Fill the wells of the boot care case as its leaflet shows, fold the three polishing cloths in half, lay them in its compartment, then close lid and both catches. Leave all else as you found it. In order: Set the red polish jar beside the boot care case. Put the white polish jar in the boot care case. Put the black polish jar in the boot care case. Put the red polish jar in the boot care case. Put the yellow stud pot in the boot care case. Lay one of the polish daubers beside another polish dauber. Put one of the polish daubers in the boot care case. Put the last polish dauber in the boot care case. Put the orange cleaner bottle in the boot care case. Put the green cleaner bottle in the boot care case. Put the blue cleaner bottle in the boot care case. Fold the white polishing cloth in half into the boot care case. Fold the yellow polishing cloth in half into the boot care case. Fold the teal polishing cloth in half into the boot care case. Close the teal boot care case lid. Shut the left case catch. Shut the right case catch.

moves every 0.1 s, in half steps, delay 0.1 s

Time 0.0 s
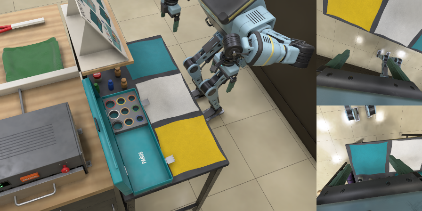C555 R528762556500600499547499412110e506722628 L584764467500600500452500588110e658727476

hold
B500501500
B501503499
B503507498
B504511498
B506514498
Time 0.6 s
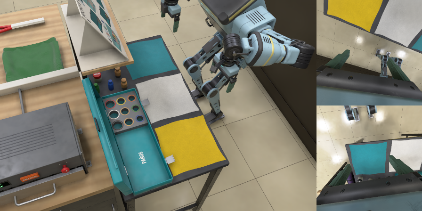C555 R528762555500600499547499412110e507722627 L584763467500600500452500588110e658727475

B507517497
B508520496
B509523495
B510526494
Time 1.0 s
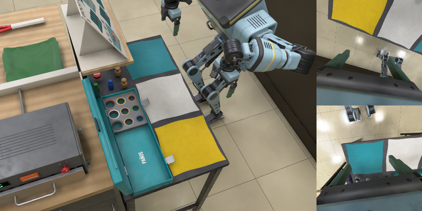C555 R528762547501600499546499411110e508722618 L583764458500600500453500588110e658727464

B511529494
B512531494
B513533493
B514535493
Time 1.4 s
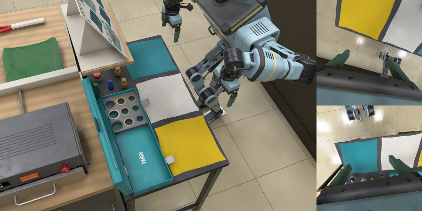C555 R529762537500600499545499411110e509722609 L582764447500600500454500589110e657727453

B515536493
B515537492
B515538492
B516540492
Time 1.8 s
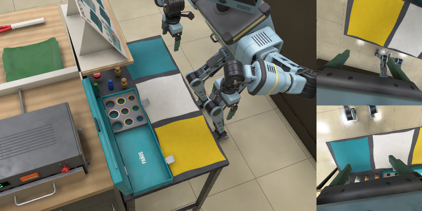C555 R529762522500600499543499410110e511722596 L580764431500600500456500590110e655727436

B516540492
B516539492
B515539492
B515538492
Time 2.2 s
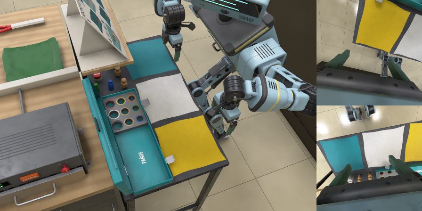C555 R529762506500600499541499409110e513722580 L578764414500600500459500591110e653727417

B515538492
B515536492
B514535493
B513533493
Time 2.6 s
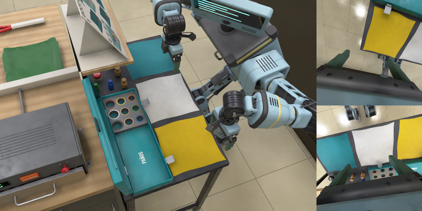C555 R529762489500600499538499408110e514722562 L575764396500600500461500592110e650727395

B512531494
B511529494
B510526495
B510523495
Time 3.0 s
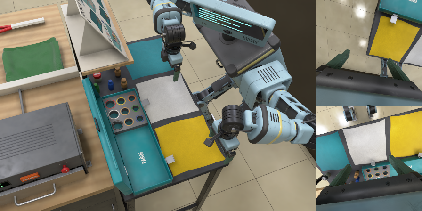C555 R528762478500600499537499407110e515722553 L573764384500600500463500593110e648727384

B509521496
B507518496
B505514497
B504511498
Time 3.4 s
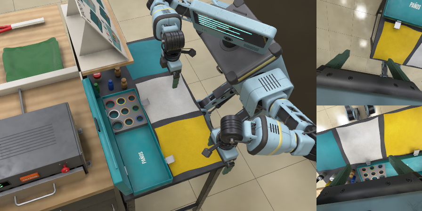C555 R527762469500600499535499406110e516722543 L571764374500600500464500593110e646727372

B503507499
B502504499
hold
hold
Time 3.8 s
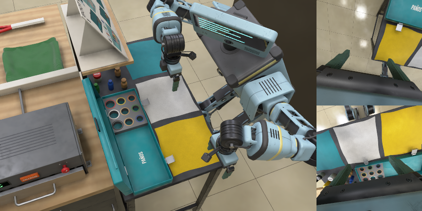C555 R527762466500600499535499406110e516722541 L571764371500600500464500593110e646727370

hold
R498500501500498500500
R498502501501496502500
R494504505501488504500
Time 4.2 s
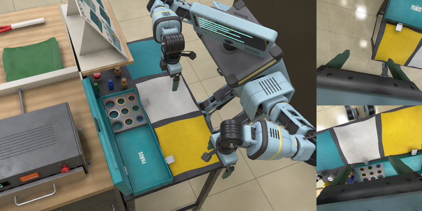C555 R527762467500600499535499406110e515722541 L571764372500600500464500593110e646727370

R492508509499480506497
R487510512498472507500
R486510515498468507497
R484510515499466508500
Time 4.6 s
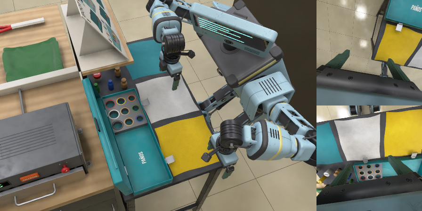C555 R525763468497600499548500412107e514723543 L571764372500600500464500593110e646727370

R484512515499466508500
R485512514500468510500
R486512515500468510497
R486510515502466509500e494504522
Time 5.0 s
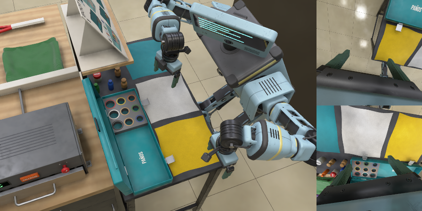C555 R522766471491599496568504427105e512726547 L571764372500600500464500593110e646727370

R484512515502466509500
R484510515503468510500
R485512514503468510496
R485510514503468510500
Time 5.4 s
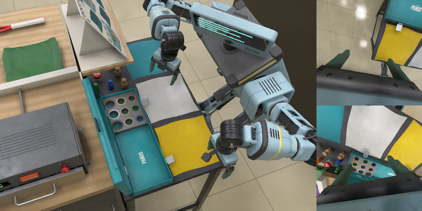C555 R519768475485599494583510446102e510727551 L571764372500600500464500593110e646727370

R485512516503468510500
R486512515503468510500
R485510514503468510497
R485510514506468511500
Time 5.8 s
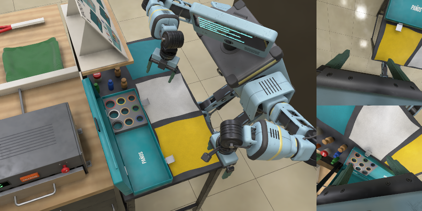C555 R516771478478597492593518468098e509730556 L571764372500600500464500593110e646727370

R484510515506468511500e498502521
R485512516506468511500
R485510516506468511496
R485512514507468512500
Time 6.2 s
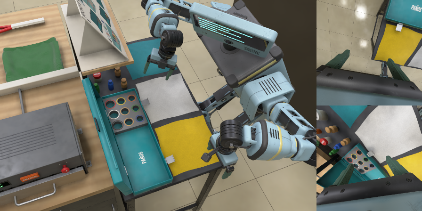C555 R512773481473596489596526491095e508731560 L571764372500600500464500593110e646727370

R485512514507468512500
R486512515508468511500
R485510516510470513496
R484510515508470514500
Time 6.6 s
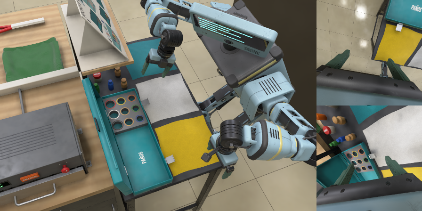C555 R509775484467594487592535516091e507734565 L571764372500600500464500593110e646727370

R485510514507470512500
R485510514510470513500
R485510514510470513497
R486512515510470513500
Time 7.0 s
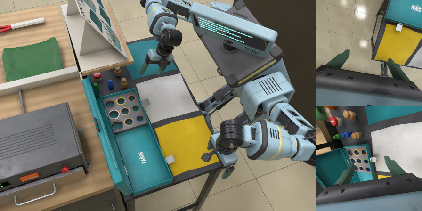C555 R506778487461591485582542539087e507736569 L571764372500600500464500593110e646727370

R485512516512470513500e502502523
R484510515512470513500e504498522
R485508514511470514496
R486510515511470514500
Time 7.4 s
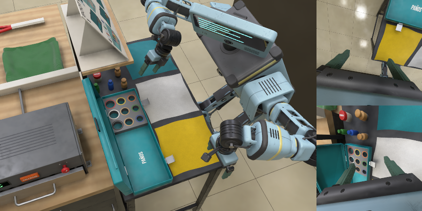C555 R502780491456588483567545559084e507736574 L571764372500600500464500593110e646727370

R486512515512472513500
R484510515514472515500
R485510514514472515497
R486510515514472515500
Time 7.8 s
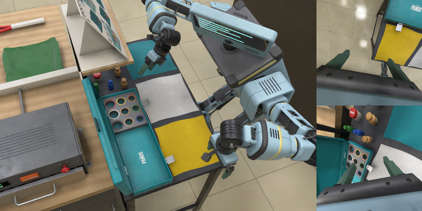C555 R499782494451585481547545576080e507738579 L571764372500600500464500593110e646727370

R486510515514472515500
R484510515514472515500
R484512515515474516496
R486510515515474516500
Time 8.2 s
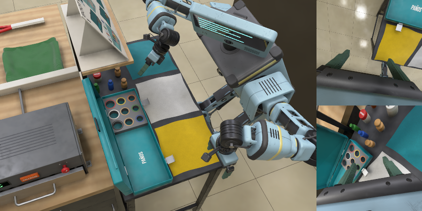C555 R496784497446581478525540588077e508740584 L571764372500600500464500593110e646727370

R486510515516474515500
R484510515516474515500
R481510514516476515496
R472512513515476514500e508502524
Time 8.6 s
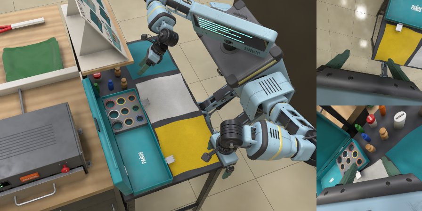C555 R493787500441577476503531595073e509741588 L571764372500600500464500593110e646727370

R460510513514480512500
R442510513513482510500
R431512512512484509497
R424514512510486507500
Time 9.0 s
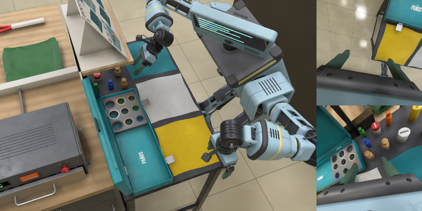C555 R484789503438574475485520597069e510743593 L571764372500600500464500593110e646727370

R421514512510488507500
R420512510510488507500
R420510510509488508496e501504504
R421512512509488508500
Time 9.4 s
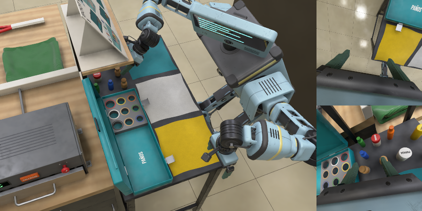C555 R468792505436573475475511596066e511746595 L571764372500600500464500593110e646727370

R423512510510488507500
R432512509509488506500
R443508508506490505500
R465504506505494504500
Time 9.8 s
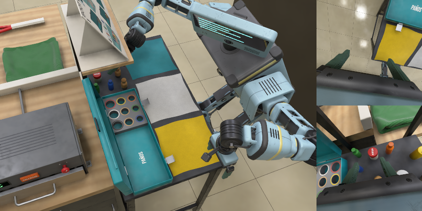C555 R451794508435571474466503594062e510748595 L571764372500600500464500593110e646727370

R484502502
hold
R498500501
hold
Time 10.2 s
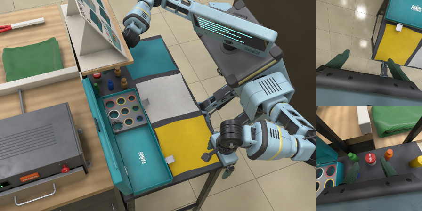C555 R446795508435571474463500593062e510748594 L571764372500600500464500593110e646727370

R500500500
hold
R499502498
R497504500500500500497
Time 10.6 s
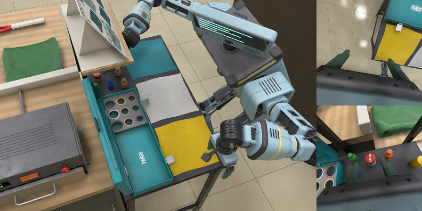C555 R446795509435571474463500593062e510748594 L571764372500600500464500593110e646727370

R494512499
R490522500
R484532499
R480534497
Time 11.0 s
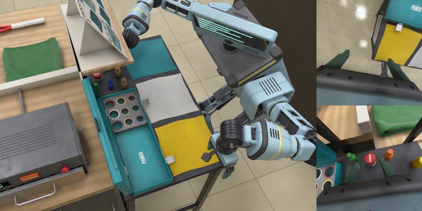C555 R445798508435571474463500593059e509750593 L571764372500600500464500593110e646727370

R477534492
R476532491
R477528490
R480520493
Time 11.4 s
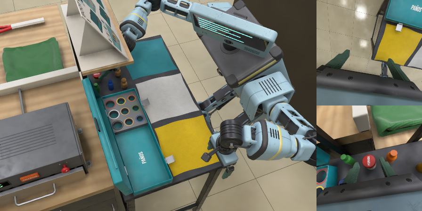C555 R440805507435571474463500593059e507753590 L571764372500600500464500593110e646727370

R488512494
R494506499
hold
hold
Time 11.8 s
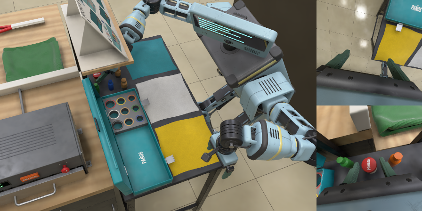C555 R437808506435571474463500593059e506755588 L571764372500600500464500593110e646727370

hold
R500500500500500500497
hold
hold
R500500500500500500497
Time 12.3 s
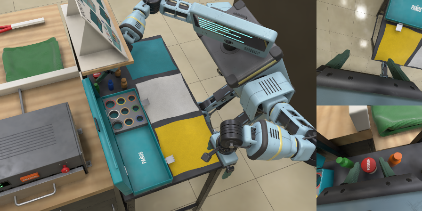C555 R437808506435571474463500593056e506755588 L571764372500600500464500593110e646727370

hold
R500500500500500500497
hold
R500500500500500500497
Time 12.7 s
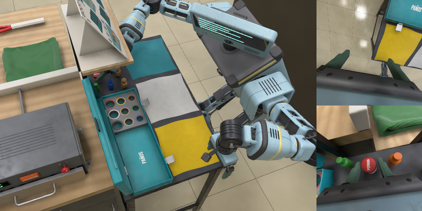C555 R437808506435571474463500593050e506755588 L571764372500600500464500593110e646727370

hold
R500500500500500500497
hold
R500500500500500500497
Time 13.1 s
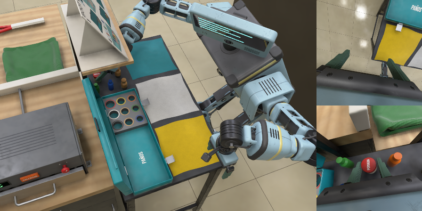C555 R437808506435571474463500593044e506755588 L571764372500600500464500593110e646727370

hold
R500500500500500500497
hold
hold
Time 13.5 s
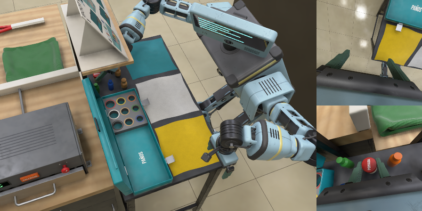C555 R437808506435571474463500593040e506755588 L571764372500600500464500593110e646727370

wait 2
R500496500
R500492500
R503480500e502486503
R504470502e504480505
R510460503e506480508
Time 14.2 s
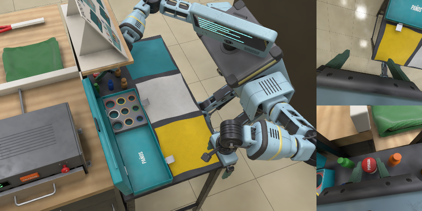C555 R437806506435571474463500593040e507754588 L571764372500600500464500593110e646727370

R515456504e508480514
R522456506e510476517
R525456506
R528462501
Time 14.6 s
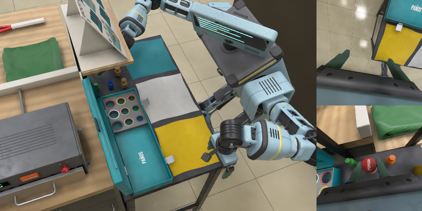C555 R440797507434571474463500593040e508749590 L571764372500600500464500593110e646726370

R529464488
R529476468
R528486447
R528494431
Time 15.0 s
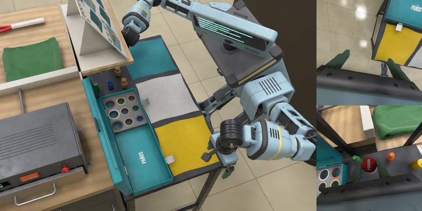C555 R446790505435571474463500593040e509746590 L571764372500600500464500593110e646727370

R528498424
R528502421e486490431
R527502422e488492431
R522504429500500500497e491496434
